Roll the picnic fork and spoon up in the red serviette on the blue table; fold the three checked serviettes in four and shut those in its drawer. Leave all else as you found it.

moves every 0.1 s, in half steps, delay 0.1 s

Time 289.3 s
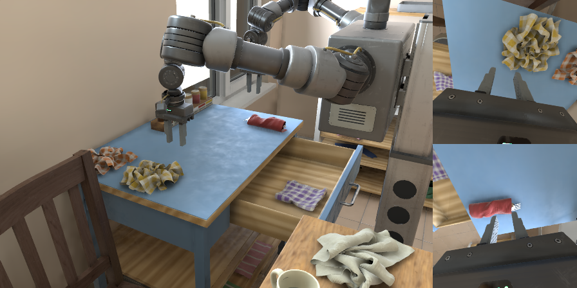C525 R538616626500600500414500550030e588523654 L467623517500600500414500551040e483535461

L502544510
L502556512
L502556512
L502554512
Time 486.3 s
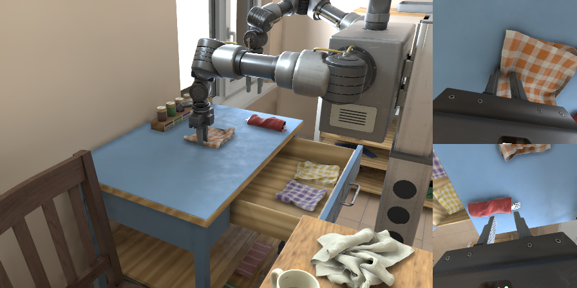C525 R538617627501600501413500550038e587528656 L485653582502600504550495587024e495558524

L500504502
L502506502500500500494
L502506502
L503504504500502500493
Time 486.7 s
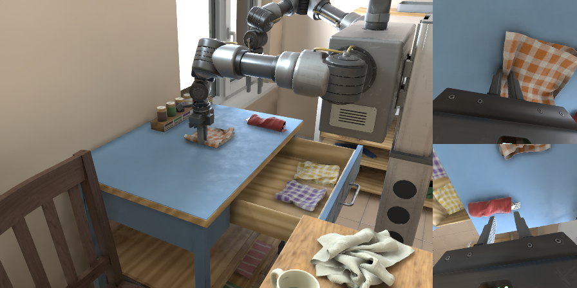C525 R538617626501600501413500550038e587528656 L485653582502600504550495587014e495558524

L505504503498502500493
L505506505500500500495
L505506505500500498495
L505504503500500498500
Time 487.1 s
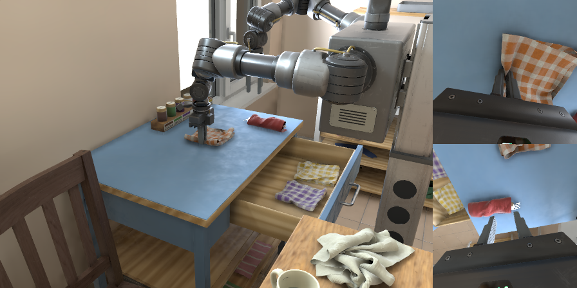C525 R538617626501600501413500550038e587528656 L485653582501600504550496587007e496558525

hold
hold
hold
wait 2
L502500502
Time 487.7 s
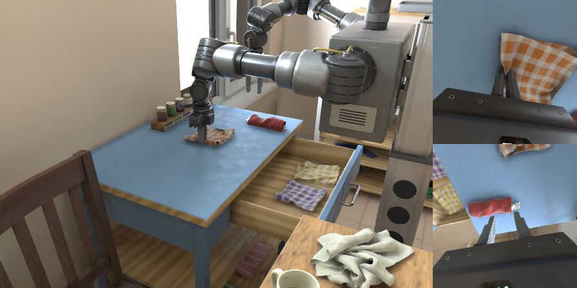C525 R538617626501600501413500550038e587528656 L485653582502600504550496587006e496558525

L505502503
L505502503
L505498503502500498500
L505486503
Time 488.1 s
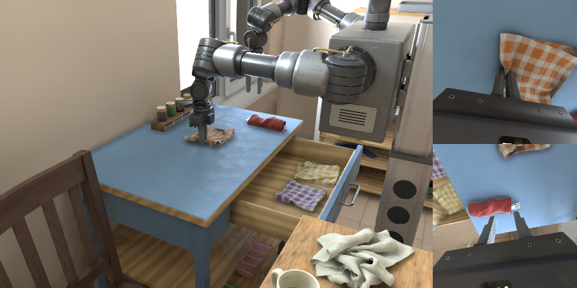C525 R538617626501600501413500550038e587528656 L486653583502600504550496586006e496558525

L503474504
L503466504500500500490
L505464503
L505456505498500500500
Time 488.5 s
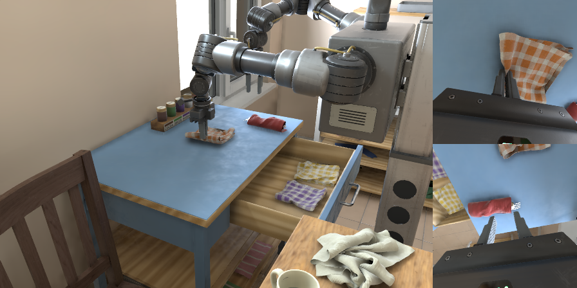C525 R538617627501600501413500550038e587528656 L486647584503600504550495586003e496555525

L505448505496500503500
L505446505496502503500
L505446503496500503500
L503446506496500503500
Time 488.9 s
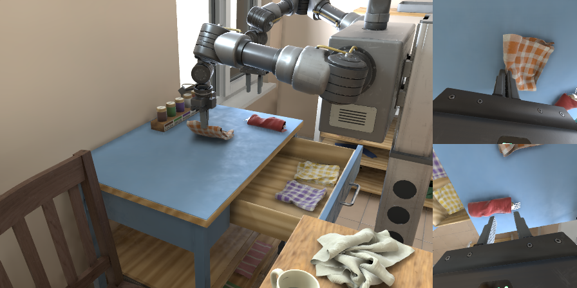C525 R538617627501600501413500550038e587528656 L487637585501600502551497586002e497548526

L505446503496500501500
L508444499498496500500e512452502
L509444495500492500500e506448489
L509446491500492500500e504456487
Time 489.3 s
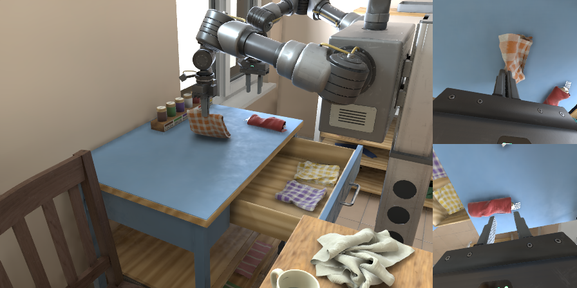C525 R538617627501600501413500550038e587528656 L489625585500600500549499587002e500540527

L508448489500492500500e506454487
L509448491500490500500e510450488
L509450491500490500500e508458489
L507468495
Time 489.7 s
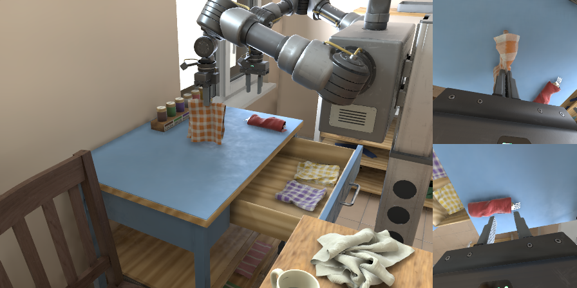C525 R538617626501600501413500550038e587528656 L491613583500600501542499591002e501529524

L504488497
hold
hold
hold
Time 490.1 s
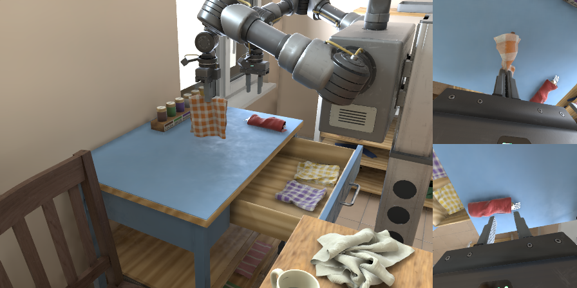C525 R538617627501600501413500550038e587528656 L491611583500600501541499591002e502526523

hold
hold
hold
hold
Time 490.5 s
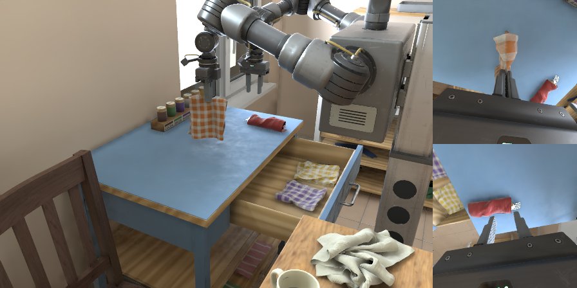C525 R538617626501600501413500550038e587528656 L491611583500600501541499591002e502526523

hold
hold
hold
hold
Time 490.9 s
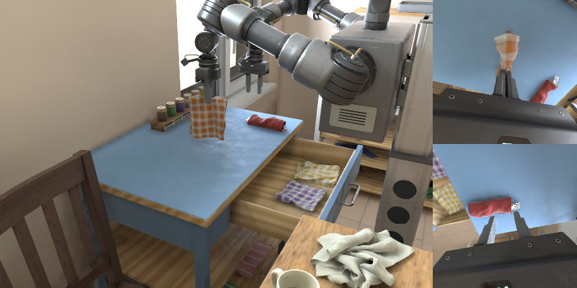C525 R538617627501600501413500550038e587528656 L491611583500600501541499591002e502526523

hold
hold
hold
hold
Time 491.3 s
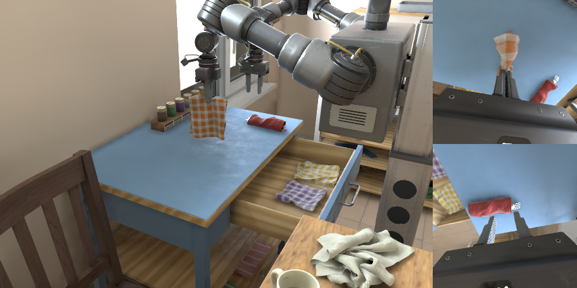C525 R538617627501600501413500550038e587528656 L491611583500600501541499591002e502526523

hold
hold
hold
hold
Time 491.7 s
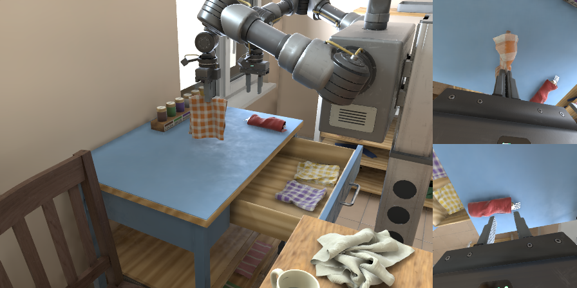C525 R538617627501600501413500550038e587528656 L491611583500600501541499591002e502526523

hold
hold
hold
hold
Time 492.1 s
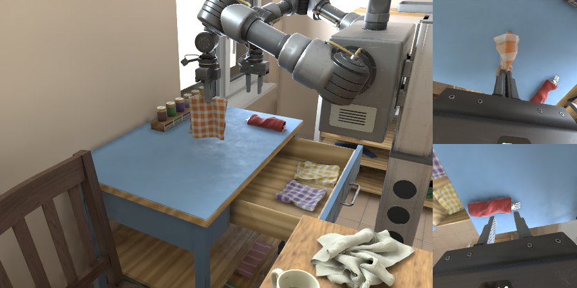C525 R538617627501600501413500550038e587528656 L491611583500600501541499591002e502526523

hold
hold
hold
hold
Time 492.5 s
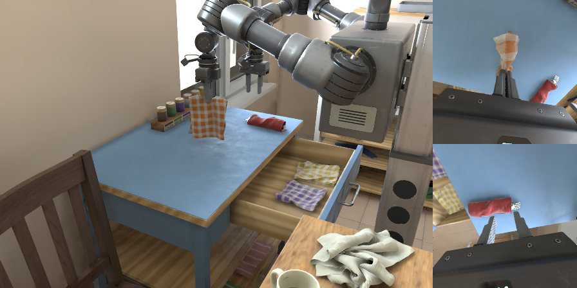C525 R538617627501600501413500550038e587528656 L491611583500600501541499591002e502526523

hold
hold
hold
L519498479498486498500
L540498459495474497500e489480467
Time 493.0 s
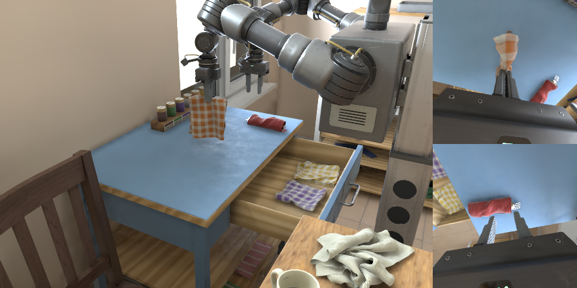C525 R538617627501600501413500550038e587528656 L492611582500600501540499592002e502526523

L549496450495470497500e486478462
L551496450495470497500e484484462
L551496452497470496500e488482463
L549498452495470497500e491482465
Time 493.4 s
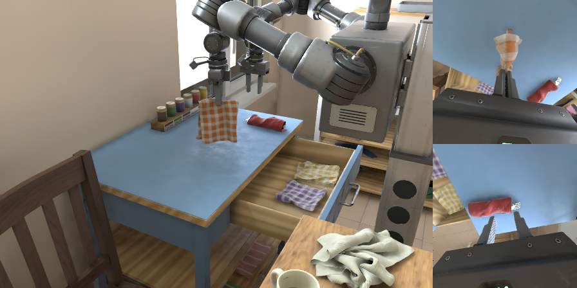C525 R538617626501600501413500550038e587527656 L502610572502600498519501598002e498523515

L549498452495470497500e489490469
L549496452495470497500e487496470
L549496452495470497500e488498472
L549496450495468497500
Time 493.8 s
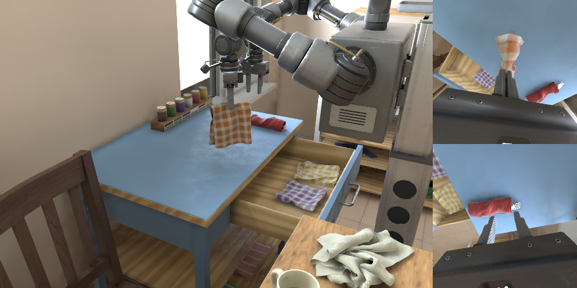C525 R538617627501600501413500550038e587528656 L511610563504600497499503600002e496520508

L549498450495468497500
L549500452495470497500
L542502455495468497500
L534504460493466497500
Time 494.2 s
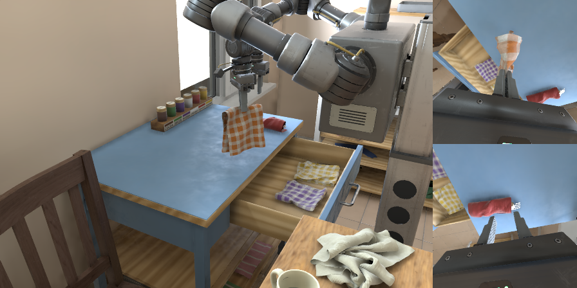C525 R538617626501600501413500550038e587528656 L523609551507600495474507596002e493520502

L530506461491466497500
L529506463491466497500
L529506463491466497500
L530506461491464497500e494502485
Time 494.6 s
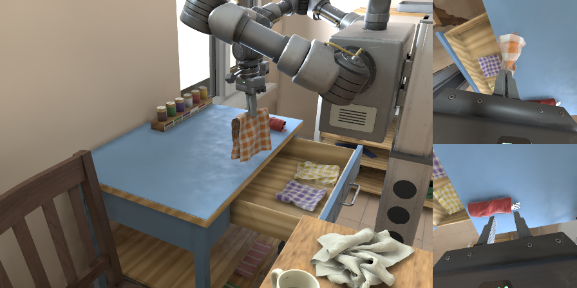C525 R538617627501600501413500550038e587528656 L530611543511599492450512586002e491522499

L530506461493464497500
L528506461494466499500
L530506461491466497500
L530506461491466497500
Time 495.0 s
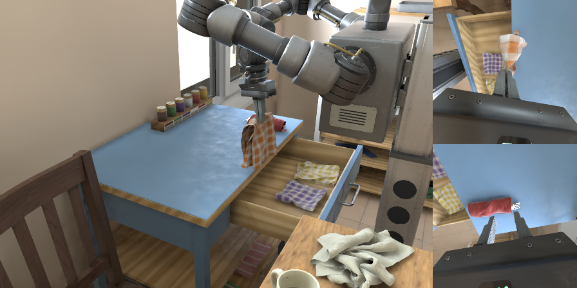C525 R538617626501600501413500550038e587528656 L536612534514599490430517569002e490523495

L528506461491466497500
L526510462494468499500
L511524466496480499500
L493540471
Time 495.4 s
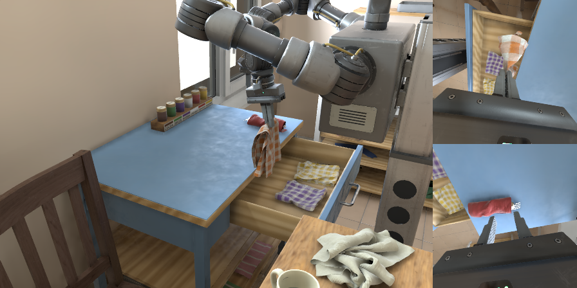C525 R538617626501600501413500550038e587528656 L542614526518598489416521550002e488525492

L486550472e488524488
L486550474e503488495
L486548474e510474500
L486546476e502494500
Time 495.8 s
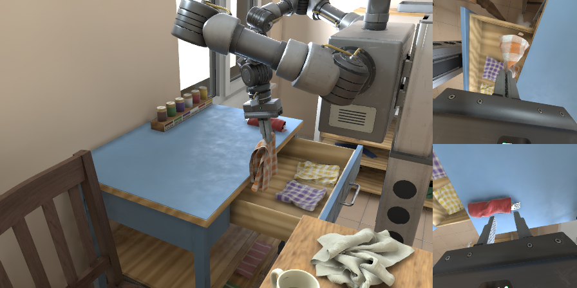C525 R538617626501600501413500550038e587528656 L539625520519598489416522549002e486529490

L489544483e490528500
L495540491e486544502
L495538497
L498538498
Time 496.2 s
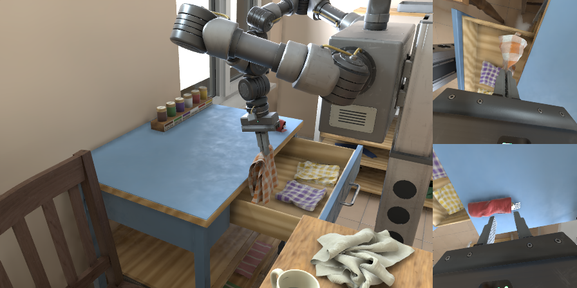C525 R538617626501600501413500550038e587528656 L537634517519598489416522549002e485532490

L500538498
L498538498
L495538497
L497534496
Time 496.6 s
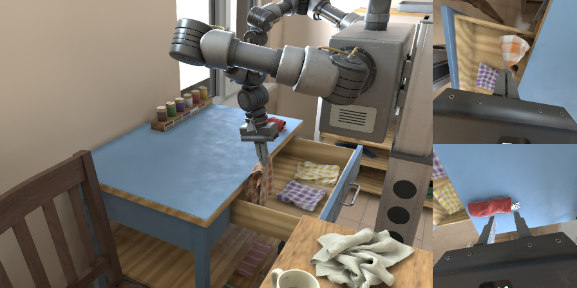C525 R538617627501600501413500550038e587528656 L537642516519598489416522549002e483541492

L498522498
hold
hold
hold
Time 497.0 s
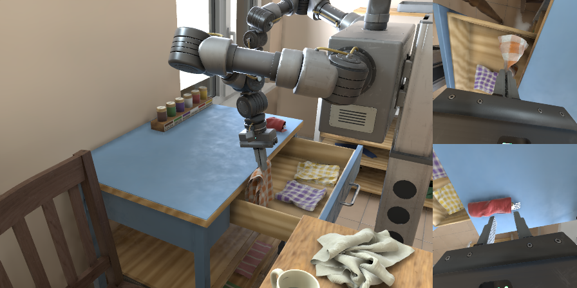C525 R538617626501600501413500550038e587528656 L536646516519598489416522549002e482546492

hold
hold
hold
hold
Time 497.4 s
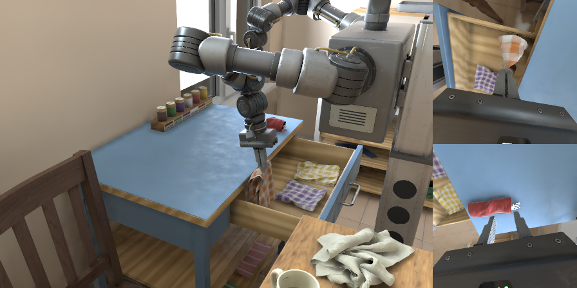C525 R538617626501600501413500550038e587528656 L536646516519598489416522549002e482546492

hold
hold
hold
hold
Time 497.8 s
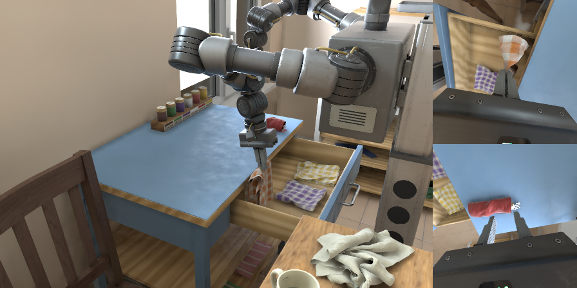C525 R538617626501600501413500550038e587528656 L536646516519598489416522549002e482546492

hold
hold
hold
hold
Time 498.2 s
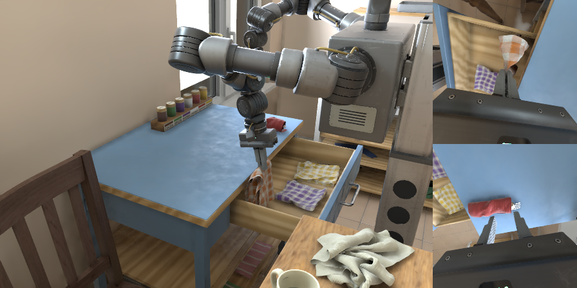C525 R538617626501600501413500550038e587528656 L536646516519598489416522549002e482546492

hold
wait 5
L508516499
L516532500
L518538499
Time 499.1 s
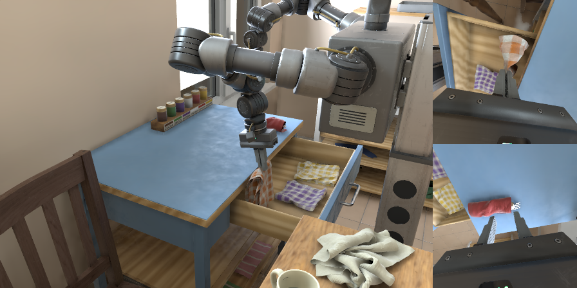C525 R538617626501600501413500550038e587528656 L537648516519598489416522549002e482547493

L518536497502498502500
L525530490
L534524483
L539522480e507530531
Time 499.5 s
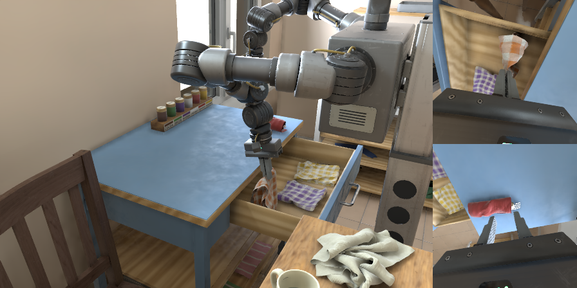C525 R538617627501600501413500550038e587528656 L541655515518598490415521549002e483556497

L537522480
L533522481498500498500
L532526483
L530526483498500498500
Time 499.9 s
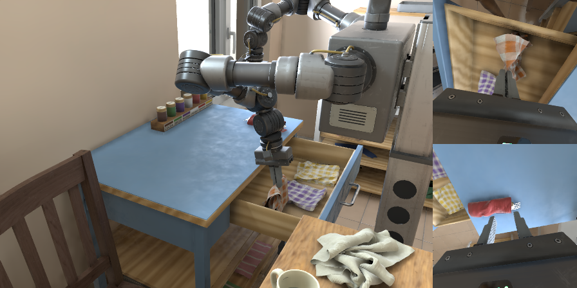C525 R538617627501600501413500550038e587528656 L549660511518598489415521548002e484564502

L531528481499500496500
L530528483499500496500
L530528483
L530528483498500498500
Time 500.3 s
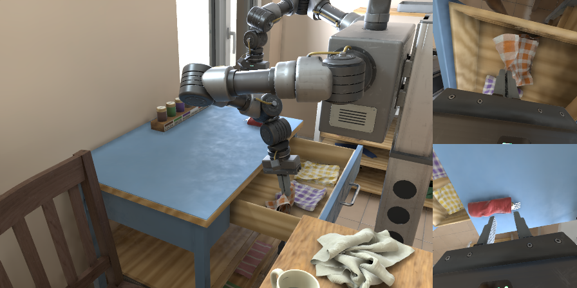C525 R538617627501600501413500550038e587528656 L556666507521597488416524548002e486574505

L530532483497500496500e512556496
L528534484e511566482
L528532484500500498500e514564484
L528534484498500498500
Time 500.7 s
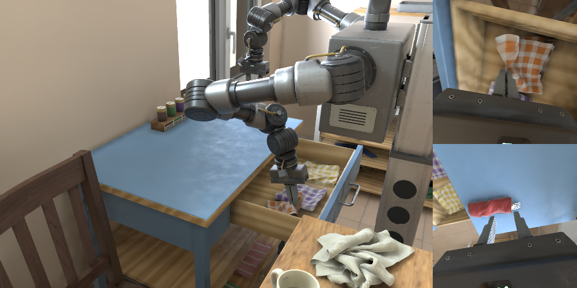C525 R538617627501600501413500550038e587528656 L562673504522597487416526548002e489586504

L528534484498500498500e514556486
L526530484500500498500e518560473
L526526484e517552479
L524526486
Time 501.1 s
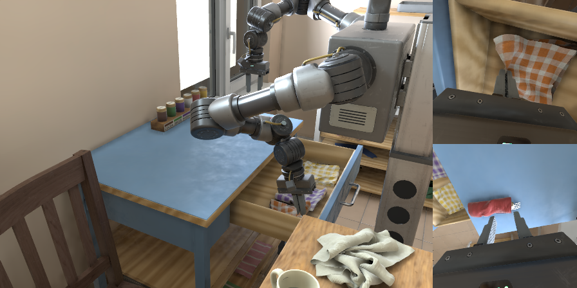C525 R538617627501600501413500550038e587528656 L568680500524596486417528548002e492598501

L524524488
L515514492
hold
hold
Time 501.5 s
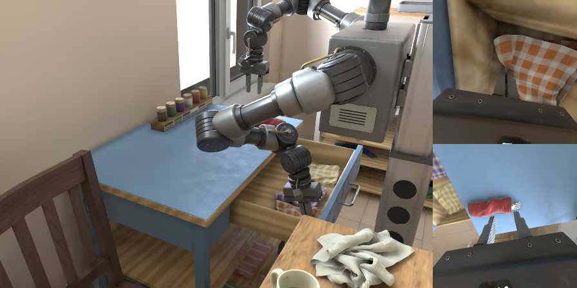C525 R538617627501600501413500550038e587528656 L572685498524596486417527548002e496606499

L500500500
L500500500500500500523
hold
L502500500
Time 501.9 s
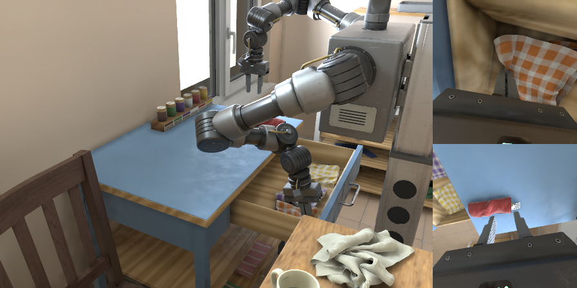C525 R538617626501600501413500550038e587528656 L572685497524596486417527548002e496606499

hold
hold
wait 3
L500496500500500500505
L496482503
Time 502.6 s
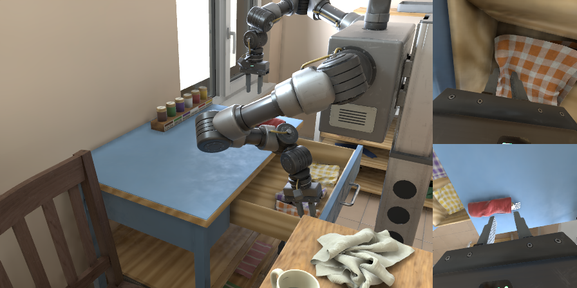C525 R538617626501600501413500550038e587528656 L572685497524596486417528548025e496606499

L491468505500500498500
L489462506498500498500
L487462508498500498500
L474462516
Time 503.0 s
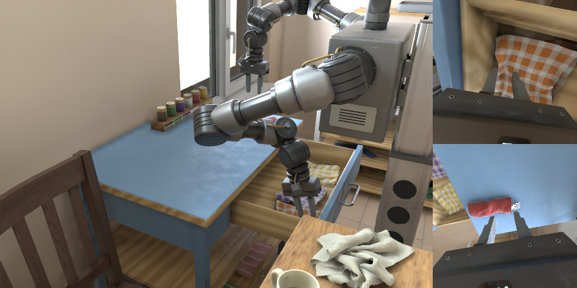C525 R538617626501600501413500550038e587528656 L571679498525596486417528548030e494601502

L459462525500500502500
L454460529
L454462529502500502500
L454462529502500502500
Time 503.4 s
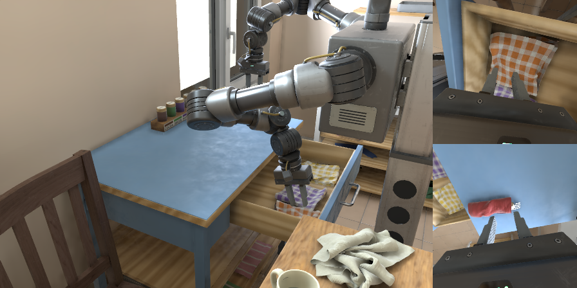C525 R538617626501600501413500550038e587528656 L563671503524596486417528548030e489588502

L458464527503500504500
L472478518
hold
L500500500
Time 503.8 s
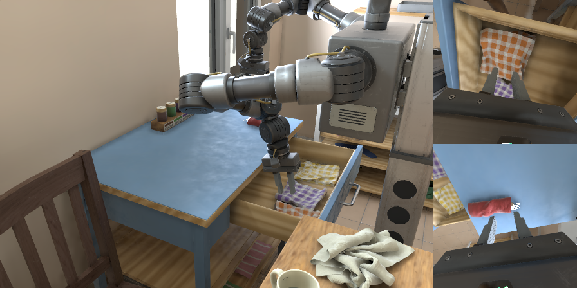C525 R538617626501600501413500550038e587528656 L555664508522597487416526548030e485577499

hold
L502502502500500500540
L518516509503500506540
L535532517506500513540
L544540520509500517540
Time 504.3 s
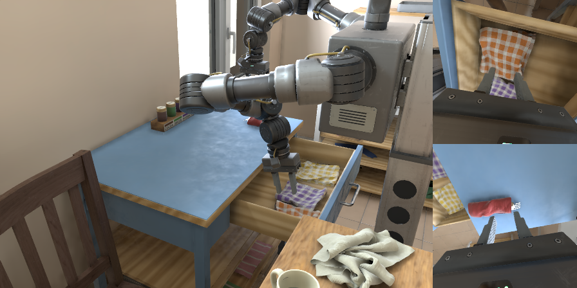C525 R538617626501600501413500550038e587528656 L556665509521597488416524549048e486579502

L544542522509500517540
L540550522511500521530e595548615
L536558523514500524500e617538628
L523550517511502517500e585530580
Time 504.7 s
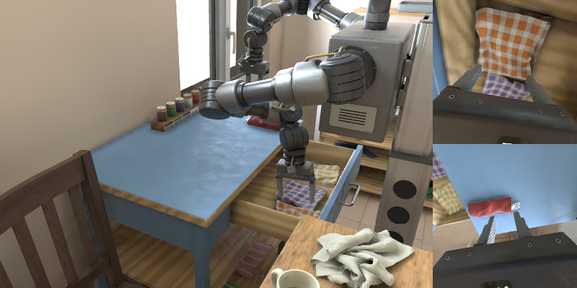C525 R538617627501600501413500550038e587528656 L564673513510599493414512549096e502590524

L507532507
L500516498
hold
hold
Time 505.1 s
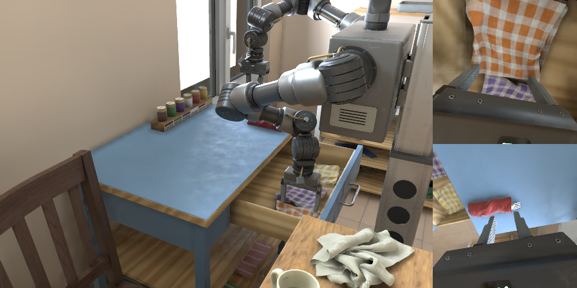C525 R538617627501600501413500550038e587528656 L568683516500600499414501550104e512596534

hold
hold
hold
L500504500
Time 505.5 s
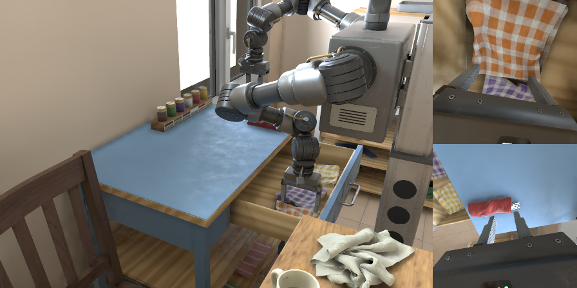C525 R538617627501600501413500550038e587528656 L568683516500600499414501551104e512596533

L500508500
L500510500
L498512500500498502500
L498512500
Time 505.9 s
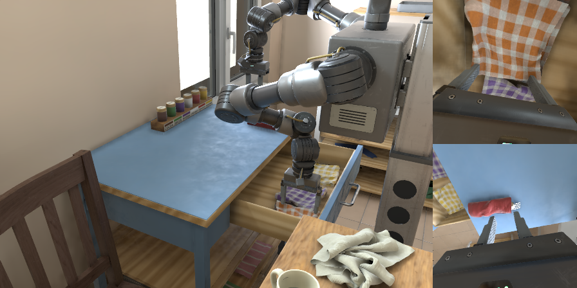C525 R538617627501600501413500550038e587528656 L568684516500600499414501551104e511597532

L500510500502500500500
L500510500
L500512500
L500512500
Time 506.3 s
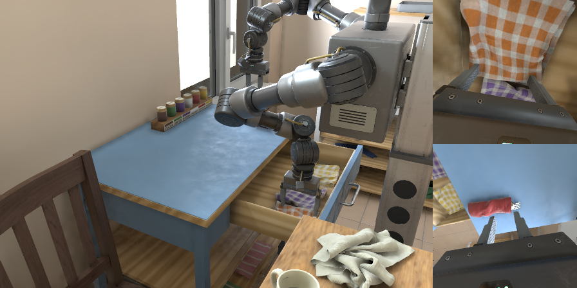C525 R538617627501600501413500550038e587528656 L568686516500600500413500550104e511599530

L500512500
L500510500
L500500500
hold
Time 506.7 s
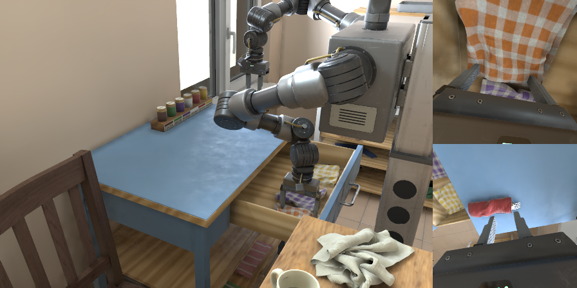C525 R538617627501600501413500550038e587528656 L568688516500600500413500550104e510600529

hold
hold
hold
hold
L498488500498500498500
